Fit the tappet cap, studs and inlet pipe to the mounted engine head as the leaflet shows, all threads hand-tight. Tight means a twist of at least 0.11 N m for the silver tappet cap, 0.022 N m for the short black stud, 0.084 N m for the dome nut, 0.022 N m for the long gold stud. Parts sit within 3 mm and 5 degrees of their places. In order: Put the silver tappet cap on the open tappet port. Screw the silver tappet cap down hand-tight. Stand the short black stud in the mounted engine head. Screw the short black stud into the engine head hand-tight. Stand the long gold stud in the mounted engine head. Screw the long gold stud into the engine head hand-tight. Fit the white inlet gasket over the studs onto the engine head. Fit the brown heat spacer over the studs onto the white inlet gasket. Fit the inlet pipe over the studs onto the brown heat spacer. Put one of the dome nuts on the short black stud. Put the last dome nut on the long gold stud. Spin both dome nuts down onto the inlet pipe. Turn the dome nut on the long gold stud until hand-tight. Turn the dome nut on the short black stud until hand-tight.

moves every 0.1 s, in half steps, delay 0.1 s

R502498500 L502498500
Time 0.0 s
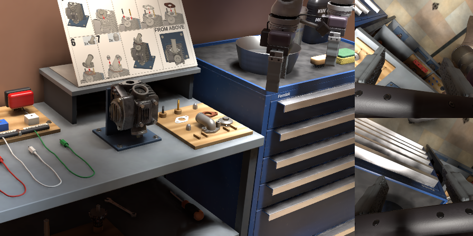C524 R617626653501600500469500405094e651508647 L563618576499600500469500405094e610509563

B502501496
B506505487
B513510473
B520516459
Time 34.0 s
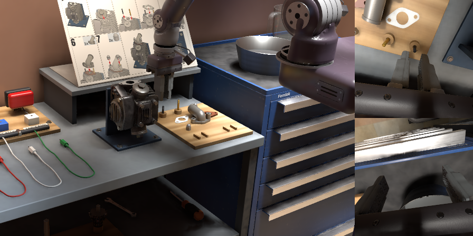C524 R610626674501600499420500440094e634508650 L498661651500600500426500433019e531552619

L500530498
L500534498
L502528498
L504518499
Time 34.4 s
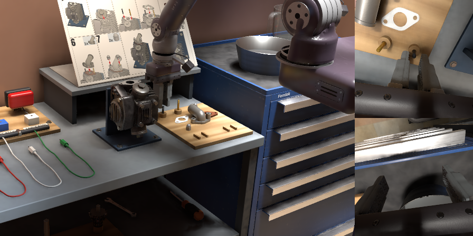C524 R610626674501600499420500440094e634508650 L497668651501600500426500433019e529557620

L504510499
hold
hold
L500498500500500502481
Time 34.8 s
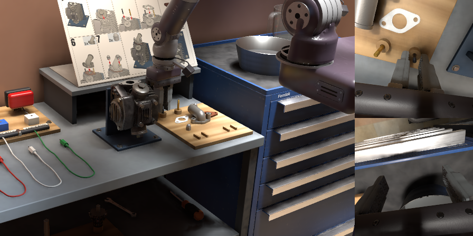C524 R610626674501600499420500440094e634508650 L498670651501600500426500433019e529559620

hold
L502498498500500500500
L502498498
hold
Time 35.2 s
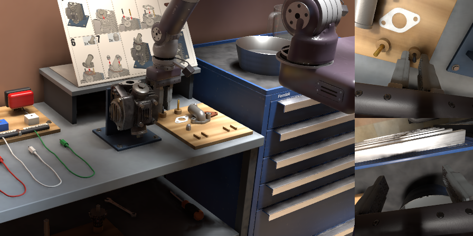C524 R610626674501600499420500440094e634508650 L497670651500600500426500433005e529559620

hold
hold
hold
L502482500
L502464500500498500500
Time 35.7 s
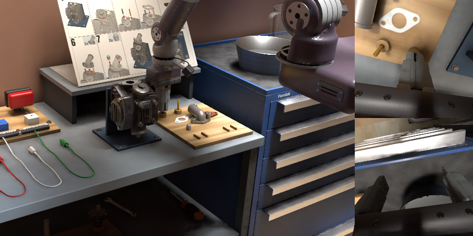C524 R610626674501600499420500440094e634508650 L497670651500600500426500433004e529558620

L501438496500488500500
L498418490500476500500
L487400476500450500500
L475394461500424500500
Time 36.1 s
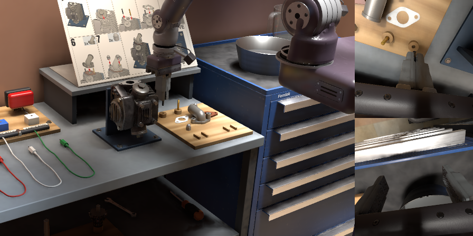C524 R610626674501600499420500440094e634508650 L497656650500600500435500424004e532545616

L465400444498406498500
L459412435498398498500
L451420429498392500500
L451430425498392500500
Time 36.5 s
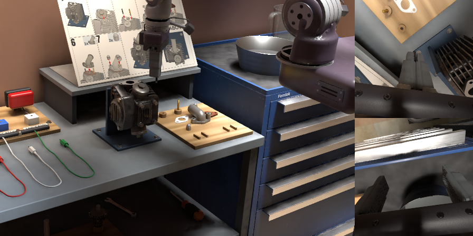C524 R610626674501600499420500440094e634508650 L489636639500600501496501400004e531533606

L447438418498392500500
L444446412500396500500
L444460414500410500500
L448474421498426500500
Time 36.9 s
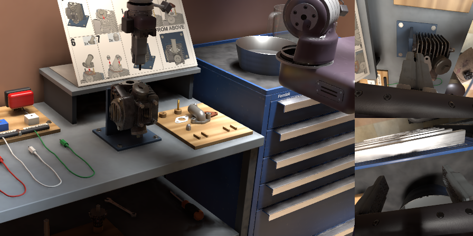C524 R610626674501600499420500440094e634508650 L477624622500600501566501425004e528528595

L462496441498450500500
L475512461498468500500
L489524480498484500500
L498524492
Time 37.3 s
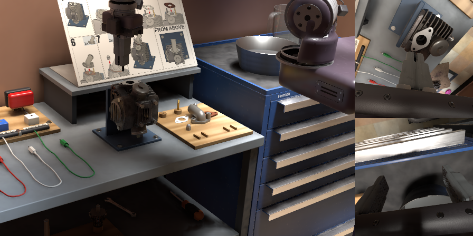C524 R610626674501600499420500440094e634508650 L469625611501600500586499450004e524530592

L503514497500500502500
hold
hold
hold
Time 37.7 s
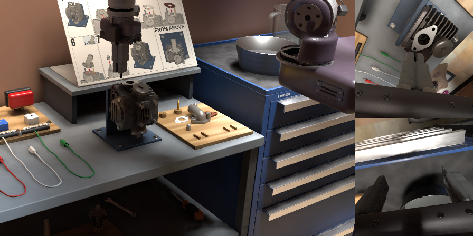C524 R610626674501600499420500440094e634508650 L469628611500600500587500450004e524531592

L502504502
L503512503
L504514501
L504512499
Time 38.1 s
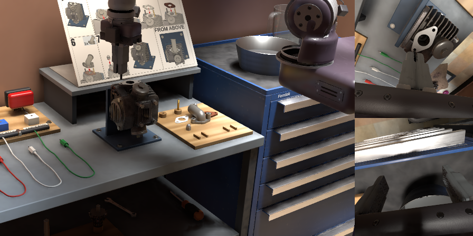C524 R610626674501600499420500440094e634508650 L469629611500600500587500450004e523532592

L504510499
L502506500
L500502500
L500502502498508500500
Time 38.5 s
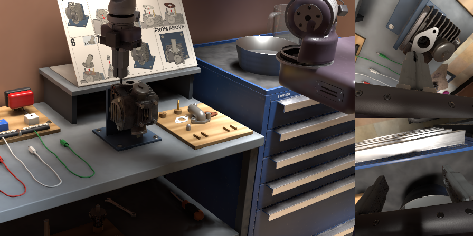C524 R610626674501600499420500440094e634508650 L470631611500600500587500450004e522533592

L500502502500548500500
L499502504500592500500
L499500504500616500500
L499500506500622500500
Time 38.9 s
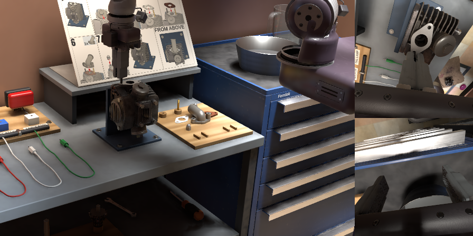C524 R610626674501600499420500440094e634508650 L469631611500600500558500418004e522533593

L501500506502622500500
L501498506502614498500
L503492503500574498500
L502488502500530500500
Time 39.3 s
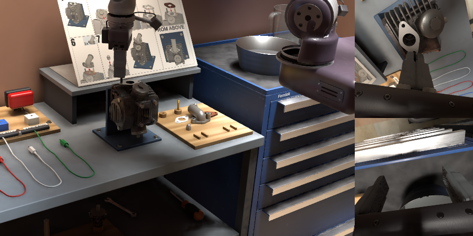C524 R610626674501600499420500440094e634508650 L469631612500600500480500402004e522533593

L502486502
hold
hold
L502492502
L502496502500500502510
